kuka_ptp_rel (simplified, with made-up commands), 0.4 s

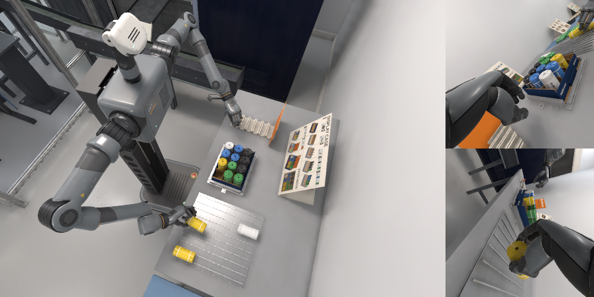R joints -35 92 -34 124 61 22 -61, 331 -343 77, 63 -5 -77, 24 96 14, 40, tips 17 19 124, 26 75 124, 6 76 124, -13 41 58. L joints -10 85 -33 129 110 1 -53, 414 227 129, 30 -30 -91, -65 63 -42, 20, tips 17 -29 123, 25 -65 124, 6 -65 124, -13 -40 66. Torso joints 805. Base. Camera 535 -560 1275, -11 47 -88, 97 26 2

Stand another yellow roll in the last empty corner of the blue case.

R: PTP_REL {A1 -6.13, A2 1.57, A3 5.91, A4 5.99, A5 13.70, A6 7.78, A7 -0.26}
R: GRIP(25.5)
R: SET_ring({ring_x -0.1, ring_y 0.9, ring_z -1.6})
L: PTP_REL {A1 -0.10, A2 -0.26, A3 0.03, A4 -0.15, A5 -0.16, A6 -0.11, A7 -0.07}
SET_torso({t1 1.1})
